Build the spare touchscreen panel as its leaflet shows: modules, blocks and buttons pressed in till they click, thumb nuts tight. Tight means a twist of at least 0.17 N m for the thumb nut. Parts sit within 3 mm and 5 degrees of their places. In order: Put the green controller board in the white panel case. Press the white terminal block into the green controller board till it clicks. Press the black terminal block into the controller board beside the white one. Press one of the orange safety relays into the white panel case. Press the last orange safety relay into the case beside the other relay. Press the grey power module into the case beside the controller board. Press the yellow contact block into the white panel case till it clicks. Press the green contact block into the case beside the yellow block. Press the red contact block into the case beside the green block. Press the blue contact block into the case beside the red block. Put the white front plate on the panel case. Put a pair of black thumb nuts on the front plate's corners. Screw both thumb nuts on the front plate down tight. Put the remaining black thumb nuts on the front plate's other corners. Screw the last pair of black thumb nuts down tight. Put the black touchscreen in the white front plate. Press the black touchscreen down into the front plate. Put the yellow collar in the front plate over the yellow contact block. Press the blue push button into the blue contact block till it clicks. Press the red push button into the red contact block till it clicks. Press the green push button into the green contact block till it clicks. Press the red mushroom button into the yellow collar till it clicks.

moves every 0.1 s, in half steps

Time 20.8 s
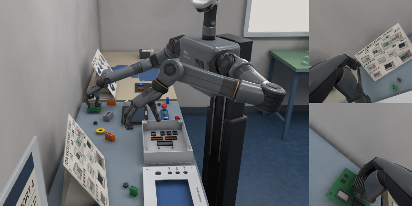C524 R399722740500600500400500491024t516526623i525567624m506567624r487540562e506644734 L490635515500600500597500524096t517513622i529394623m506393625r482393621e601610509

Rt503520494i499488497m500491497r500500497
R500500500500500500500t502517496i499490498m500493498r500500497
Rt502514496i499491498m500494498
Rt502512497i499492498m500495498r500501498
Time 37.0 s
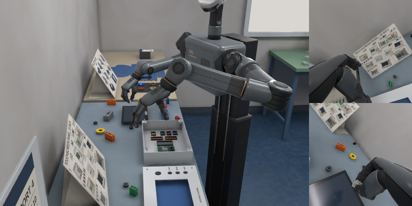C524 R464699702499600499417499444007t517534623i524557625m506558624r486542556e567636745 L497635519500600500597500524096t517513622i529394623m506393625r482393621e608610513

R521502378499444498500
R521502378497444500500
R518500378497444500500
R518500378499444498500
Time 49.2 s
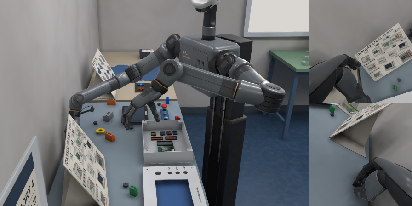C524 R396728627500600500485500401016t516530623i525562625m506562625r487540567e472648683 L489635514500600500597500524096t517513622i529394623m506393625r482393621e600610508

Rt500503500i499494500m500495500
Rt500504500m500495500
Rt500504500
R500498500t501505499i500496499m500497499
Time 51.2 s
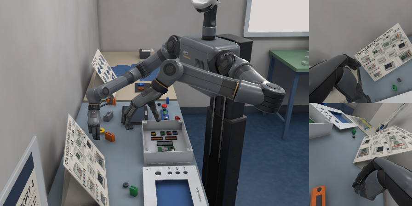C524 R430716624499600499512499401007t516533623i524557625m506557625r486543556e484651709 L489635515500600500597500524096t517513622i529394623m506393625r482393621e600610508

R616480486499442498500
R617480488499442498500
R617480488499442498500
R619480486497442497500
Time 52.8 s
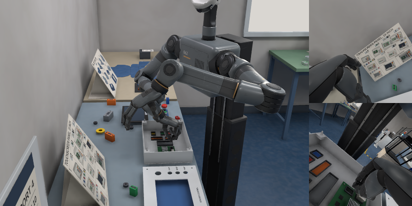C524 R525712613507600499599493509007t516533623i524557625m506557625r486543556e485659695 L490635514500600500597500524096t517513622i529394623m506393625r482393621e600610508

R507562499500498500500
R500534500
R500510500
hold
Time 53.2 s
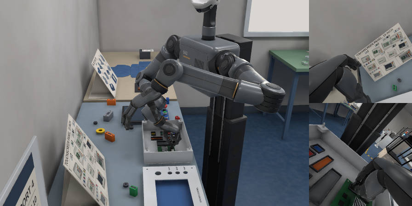C524 R525718613507600499599494510007t516533623i524557625m506557625r486543556e487661694 L489635514500600500597500524096t517513622i529394623m506393625r482393621e600610508

hold
R500502500502500506500
R502506499506500510500
R503508497507500512500
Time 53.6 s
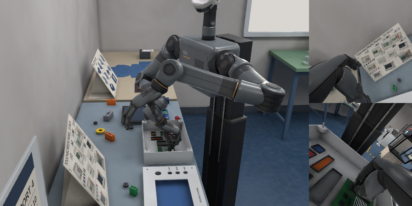C524 R525719613501600502600498510007t516533623i524557625m506557625r486543556e487661692 L489635514500600500597500524096t517513622i529394623m506393625r482393621e600610508

R502508499506500510500
R503508500504500507500
R501510502
R502508499499500498500
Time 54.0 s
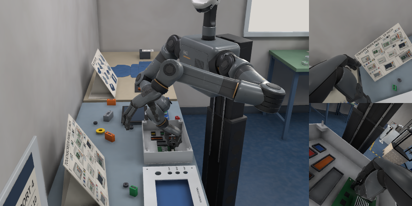C524 R526721613497600504599503510007t516533623i524557625m506557625r486543556e487662691 L489635514500600500597500524096t517513622i529394623m506393625r482393621e600610508

R503504497498500494500
R500504500493500488500
R495504504490500485500
R495502504494500490500
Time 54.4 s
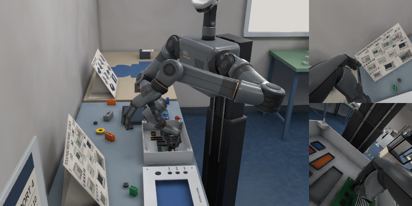C524 R526722613506600499599494510007t517533623i524557625m506557625r486543556e488662693 L489635514500600500597500524096t517513622i529394623m506393625r482393621e600610508

hold
hold
hold
R498504501t503524491i499485494m500489495r500500501
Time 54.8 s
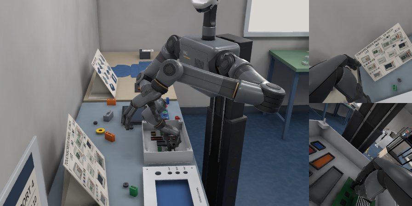C524 R526722613506600499599494510007t517533623i524557625m506557625r486543556e488662693 L489635514500600500597500524096t517513622i529394623m506393625r482393621e600610508

R498508501t505536482i498479490m500483490
R500512500t505537481i498478490m500482490
R500516500t506538481
R500520500t506537481i498478489m500482490
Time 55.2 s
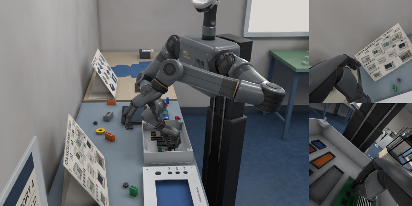C524 R525723613506600499599494510005t516535623i524556625m506557624r486543557e488662693 L490635515500600500597500524096t517513622i529394623m506393625r482393621e600610508

R500522500t506537481i498478490
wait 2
R498510501
R500502503
R500500500
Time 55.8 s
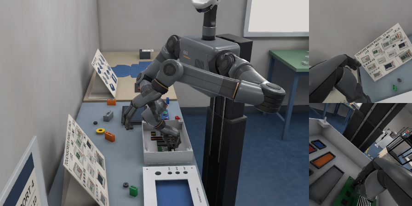C524 R525723613506600499599494510005t516535623i524556625m506557624r486543557e488662693 L489636514500600500597500524096t517513622i529394623m506393625r482393621e600610508

hold
hold
hold
hold
hold
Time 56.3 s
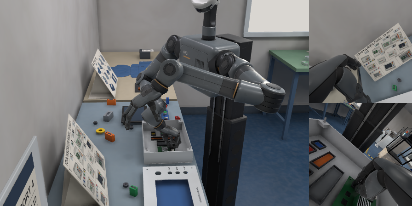C524 R525723613506600499599494510005t516535623i524556625m506557624r486543557e488662693 L489635514500600500597500524096t517513622i529394623m506393625r482393621e600610508

hold
Lr501508501
Lr503537497
Lr505562472
Lr504554451
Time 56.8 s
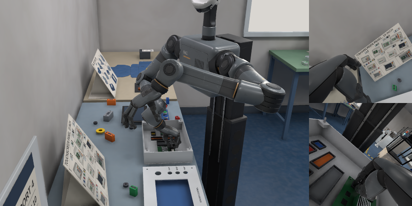C524 R525723613506600499599494510005t516535623i524556625m506557624r486543557e488662693 L489635514500600500597500524096t517513622i529394623m506393625r485433616e600610508

Lr502528454
hold
hold
Lr500499495
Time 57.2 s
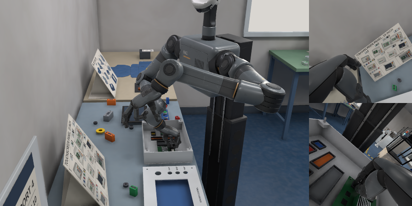C524 R525723613506600499599494510005t516535623i524556625m506557624r486543557e488662693 L489635514500600500597500524096t517513622i529394623m506393625r487461570e600610508

Rt503520492i499489495m500490495
R501498502t499500500i500499500m500499500
Rt500499500i500501500m500501500
Rt500499500i500502500m500502500
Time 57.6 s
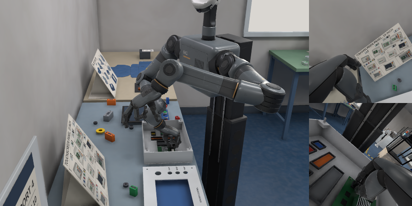C524 R526723613506600499599494510009t516532623i524557625m506558625r486543557e488662693 L489635514500600500597500524096t517513622i529394623m506393625r487460567e600610508

R500494500t500499500i500502500m500502500
R500484500t500499500i500503500m500503500
R500472500t501496500i501507500m500505500r500499503
R498460501i501505500r500499505
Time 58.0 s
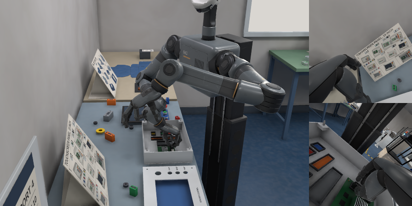C524 R526719613506600499599494510014t516530623i525561625m506561625r487542558e487661694 L489635514500600500597500524096t517513622i529394623m506393625r487460567e600610508

R498466501t501499500i500503499r500499505
R500484500r500499505
Rr500499505
hold
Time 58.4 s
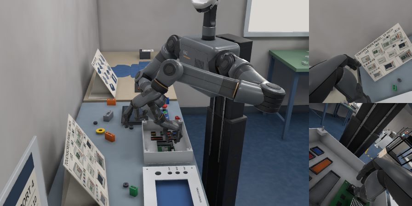C524 R525715613506600499599494510018t517529623i525564624m506564625r487541564e486660694 L489635514500600500597500524096t517513622i529394623m506393625r487460567e600610508

hold
B500500496
B500500485
B500500469
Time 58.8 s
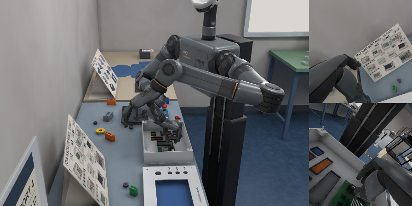C524 R525715614506600499599494508018t517529623i525564624m506564625r487540566e487660695 L488635516500600500597500522096t517513622i529394623m506393625r487460567e598610508

L497500503 B500500453
B500500442
L497500505 B501500435
B501500432
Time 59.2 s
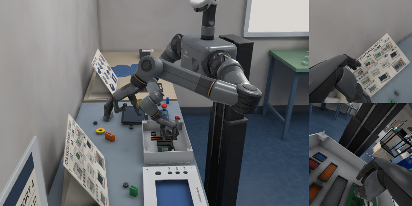C524 R521715623506600498599494492018t517529623i525564624m506564625r487540566e497660709 L468635532500600500600500506096t517513622i529394623m506393625r487460567e576610506

B500500431
L500500500 B500500435
B500500443
B500500455
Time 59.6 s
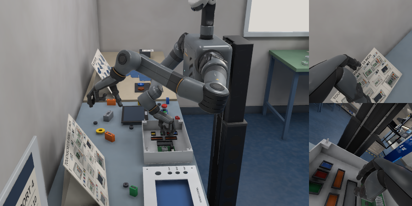C524 R520715634506600497596494472018t517529623i525564624m506564625r487540566e513660723 L449635556500600500599500486096t517513622i529394623m506393625r487460567e550611509

L503500497 B500500469
B500500484
L503500495
hold
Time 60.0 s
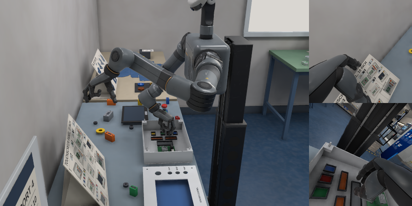C524 R519715637505600496594494466018t517529623i525564624m506564625r487540566e519660727 L445636564500600500598500480096t517513622i529394623m506393625r487460567e542610510

hold
hold
hold
R498482501500514500500t500496500i500504500m500504499 L500516518t500497501i500503501m500503500
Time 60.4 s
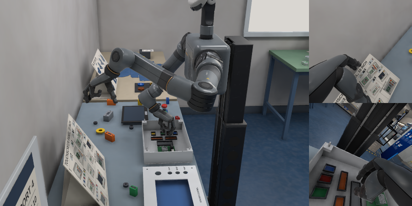C524 R519715637505600496594494466018t517529623i525564624m506564625r487540566e518660727 L445636563500600500598500480096t517513622i529394623m506393625r487460567e543610510

R498460504500530500500t500491500i501510500m500510499 L498536535500498500500t500491502i499508501m500509500
R490446516500544500500t500491500m500510500 L496556558500492500500t500488502i499511501m500512500
R477440532500556500500 L495570575500486500500t500489501i499512500m500512500
R464454551500562500500 L494576580498474501500t500489500i499511500m500512500
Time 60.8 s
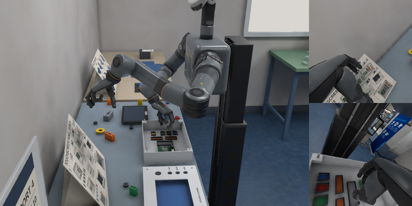C524 R517704640504600495578494438037t517520623i526573624m506574624r487540566e525656737 L444647574501600500599499486080t517501624i528406625m506405625r487460567e536619513

R456476566500562500500 L494578580498464501500t500491500i499511500m500512500
R451492570501562502500 L496576582498462501500t500490500i499512500m500512500
R450498571501564502500e578454555 L496576579498460501500t500489500i499511500m500512500
R450500571500564500500 L496576579498460501500t500490500i500505500m500505500
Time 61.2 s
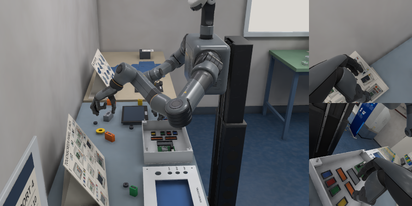C524 R506700655501600495540495409038t517520623i526574624m506574625r487540566e541646752 L443664592500600500599500515053t517489624i526421625m506420625r487460567e522634525

R451502570500562500500 L497576581498460501500t500491500i500505500m500505500
R448502569501562502500 L497578581498460501500t500499499
R448502569501562502500 L496578579500462500500t501486497i499511498m500511497r500500498
R451500570501562502500e561474511 L495576578500462500500t500498500i500501500m500502500r500501500
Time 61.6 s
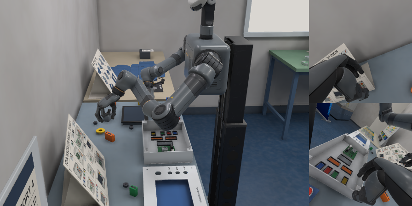C524 R494701670499600495493495400038t517519623i526574624m506574625r487540566e555636759 L441682610501600500590500545037t517481623i526427624m506427624r487459566e511647544

R451500570501562502500e561488501 L496576579498460501500t500489498i500505499m500504499r500500499
R448502569500562500500e557502494 L496576579498460501500t499505501i500496501m500496502r500500501
R448502569500564500500 L496574579500462503500
R450502571503564500500 L495576578500470503500m500497501
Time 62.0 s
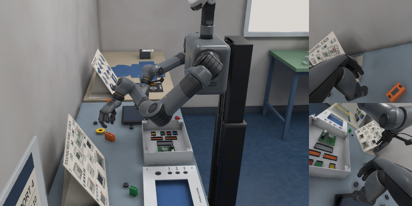C524 R483701686498600497447496415038t517519623i526574624m506574625r487540566e567636758 L440699627500600500572500570035t517478623i526427625m506427625r487460566e506655568

R450500571503564500500 L496574574500480500500e495508593
R450500568500564500500 L498558559e495500569
R450502568500562500500 L498540541501498502500e500498547
R450502568503562500500 L498522520
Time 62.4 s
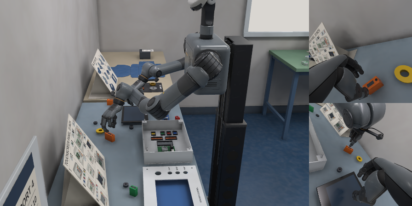C524 R472701702497600498414497449038t517519623i526574624m506574625r487540566e575645751 L439712641501600499565500576038t517480624i526426625m506426625r487460567e505655585

R449502566502564499500
R447502568502564499500 L499500498
R447500568502564499500
R447500568500564500500
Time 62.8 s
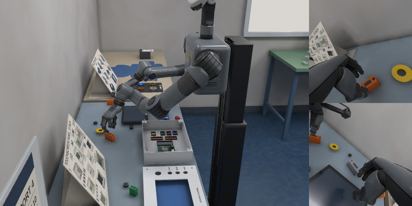C524 R461701717498600500400498495038t517519623i526574624m506574625r487540566e572657742 L439713642500600500565500576038t517480624i526426625m506426625r487460567e506655586

R447502568500564500500
R449502566502564499500
R447500565502564499500
R447500565500562500500
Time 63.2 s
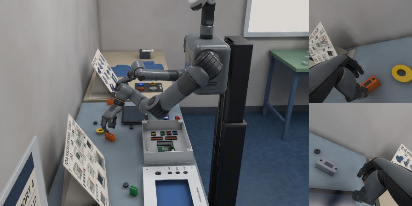C524 R449701733499600501410499543038t517519623i526574624m506574625r487540566e560666733 L439713642500600500565500576038t517480624i526426625m506426625r487460567e506655586

R447500565500562500500
R447502565502564499500
R447502565500564497500
R449504564499564498500
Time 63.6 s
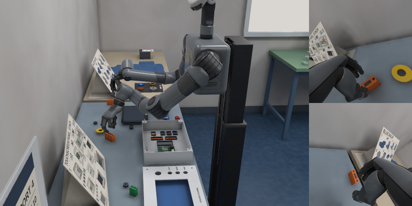C524 R438701748500600500440500580038t517519623i526574624m506574625r487540566e542669727 L439713642500600500565500576038t517480624i526426625m506426625r487460567e506655586

R449512561500564500500
R456534550500562500500e408480478
R466552537500560500500
R480554520502550499500
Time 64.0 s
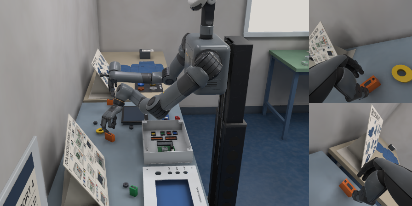C524 R429708761500600499484500599038t517519623i526574624m506574625r487540566e522665722 L439713642500600500565500576038t517480624i526426625m506426625r487460567e506655586

R491544502502536499500
R498524494500518500500
hold
hold
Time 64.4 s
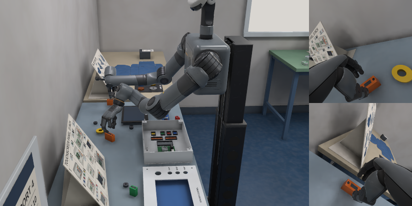C524 R428714761500600500501500600038t517519623i526574624m506574625r487540566e516663718 L439713641500600500565500576038t517480624i526426625m506426625r487460567e506655586

hold
R499516498 L500516500
R499530498 L498530501
R500534500 L500534500
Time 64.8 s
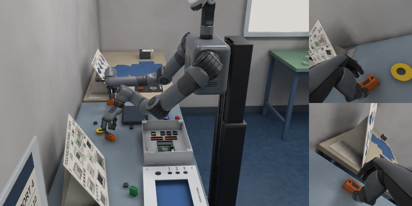C524 R428718761500600500501500600038t517519623i526574624m506574625r487540566e516664718 L439716642500600499565500576038t517480624i526426625m506426625r487460567e506656587

R500532500t500503500i500498500m500497500 L500530500t500496500i500503500m500503500
R502526499t500508500i499493500m500492500 L500524500t500491500i499509500m500509500
R500516500t500512500i499489500m500488500 L500518500t500496500i500504500m500503500
R500508500t500503500i500499500m500499500 L500510500t501489498i500506499m500505498r500500499
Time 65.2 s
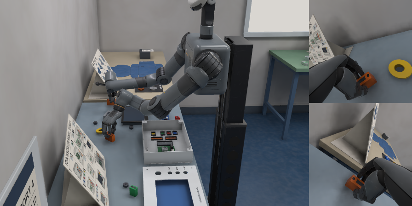C524 R428723761500600500501500600024t517526623i525568624m506567625r487540566e515663717 L439722642500600499565500576026t517474624i525432625m506432625r487460567e507657589

Rt501515496i499493498m500493497r500500498 Lt500499500i500503500m500503500r500500501
Rt500497500i500496500m500499500r500500501 Lt500497500i500505500m500505500r500500501
Rt501508498i500495499m500494498r500500499 Lt500504501i500499500
Rt503522492i499489497m500488496r500500498 Lt501493498i500504498m500503498r500500499
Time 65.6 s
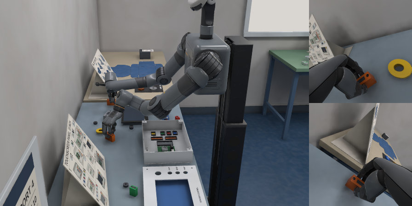C524 R428724761500600500500500600019t517528623i525564624m506565624r487540566e515663717 L439722642500600500565500576021t517473624i525435625m506435625r487460567e507657589

Rt505537483i499484494m500483492 Lt502477493i499511497m500509496r500500497
R500492500t504534484m500484493r500500497 L500492500t504466486i499517494m500515493
R500484500t504533485i499483494m500483493r500500497 L500482500i499517494r500500497
R502474499t504531487m500484493 L502474499i499518494m500516493r500500497
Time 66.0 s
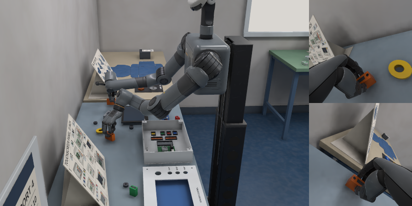C524 R427722761500600500500500600016t517532622i525564624m506564624r487541562e515664717 L439720642500600500565500576017t517469623i525436624m506436624r487460564e507657589

R503472500t504528488i499485495m500485493r500500497 L502472499t503472489m500515494r500500497
R500480500t504526490i499487496m500486494 L500482500t503474490i499516495m500514495r500500497
Rt503523492i499488496m500488495r500501497 Lt503477491i499514495m500512495r500500497
Rt503521493i499489497m500489496 Lt503480493i499512496m500509496
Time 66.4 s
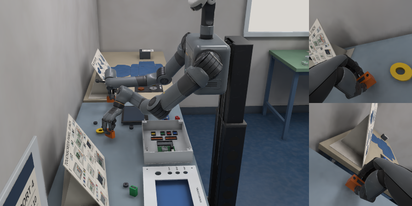C524 R428718761500600500501500600016t517531622i525564624m506564624r487541559e516664718 L439717642500600500565500576017t517469623i525436625m506436624r487460560e507656588

R500500500t502519494i499490497m500490496r500501498 Lt502483495i499510497m500508497r500499497
Rt502518494i499491497r500501498 L502496499500502500500t502486496i499509497m500507497
Rt502517494m500491496 L502482499500514500500t502486496
Rr500501499 L502464499500528500500t502486496i499508498m500506498r500499499e488492458
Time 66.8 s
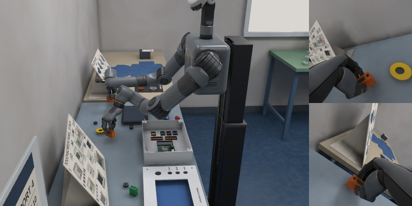C524 R428718761500600500501500600017t517531623i525564624m506564624r486542557e516664718 L439715642500600500568500573018t517471623i525437624m506437624r487459557e506656586

Rt502519493i499490497m500490496 L509444498501542502500t502485496e484486435
Rt503522493i499489497m500489496 L520432499503554500500t502483495i499509497m500507497r500499499
Rt503524491i499488496m500488495 L541440499502560499500
L562458500502562499500t502484495
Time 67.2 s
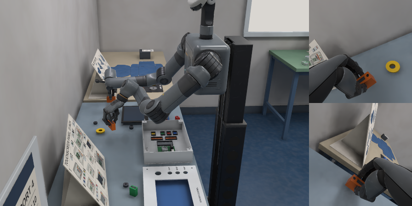C524 R428718761500600500501500600016t517531623i525564624m506564624r486543556e516664718 L444702642499600500591500542018t517470623i525437624m506437624r486458556e505653569

Rt503523492 L575478500502562499500e516488419
Rt503522492 L581492500500562500500e517484423
L581500500502562499500t502482494i499510497m500508497e521484428
Rt502521493i499489497m500489496 L581502500502560499500e523480434
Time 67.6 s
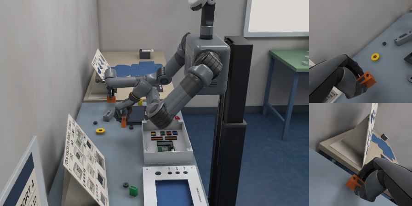C524 R428718761500600500500500600016t517531623i525564624m506564624r486543556e516664718 L461699642499600501600501495017t517470623i525437624m506437624r486457556e509650552

L582502502502560499500e520476439
L582502502502562499500e518472443
Rt502520493i499490497m500490496 L581502500502562499500
Rt502519494i499491497 L581500500502562496500
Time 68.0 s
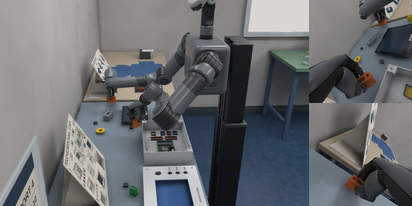C524 R428718761500600500500500600017t517531623i525564624m506564624r486543556e516664718 L479699642499600501586501450017t517470623i525437624m506437624r486457556e513645539

Rt502518494m500491496 L581502500502562496500
L579506501502562499500
L575518502502560499500e495466481
L569534502500560497500
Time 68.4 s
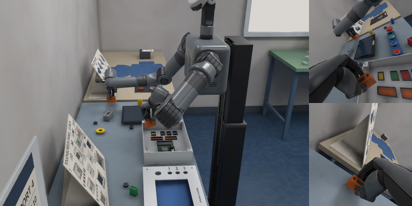C524 R428718761500600500500500600017t517531623i525564624m506564624r486543556e516664718 L497701643501600502554501416017t517470623i525437624m506437624r486457556e514638533

Rt502519494m500490496 L548556501500562497500
L526570499500560497500
L510564499500548497500
L500548500500534497500
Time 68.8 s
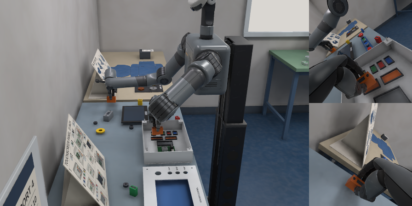C524 R428718761500600500500500600017t517530623i525564624m506564624r486543556e516664718 L505713643502600501514501401017t517470623i525437624m506437624r486457556e508632536

L497526500500518497500
L497508500500506500500
hold
hold
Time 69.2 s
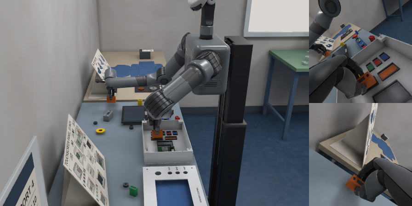C524 R428718761500600500501500600017t517530623i525564624m506564624r486543556e516664718 L504717643503600501505501400017t517470623i525437624m506437624r486457556e505631538

L500502503494500505500
L498504507488500510500
L498508507491500508500
L500510503
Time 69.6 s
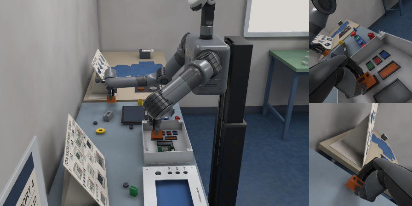C524 R428718761500600500500500600017t517530623i525564624m506564624r486543556e516664718 L504718644498600495506495400017t517470623i525437624m506437624r486457556e504632541

L504506502
L507504502504500499500
L500504497510500497500
L496504493515500493500
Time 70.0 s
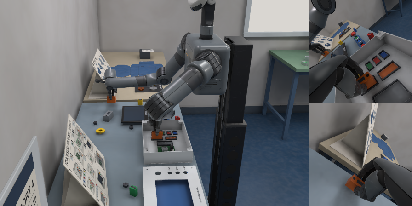C524 R428718761500600500500500600017t517530623i525564624m506564624r486543556e516664718 L504719644499600498506498400017t517470623i525437624m506437624r486457556e505634540

L498504494
hold
Lt503482494i499511496
hold
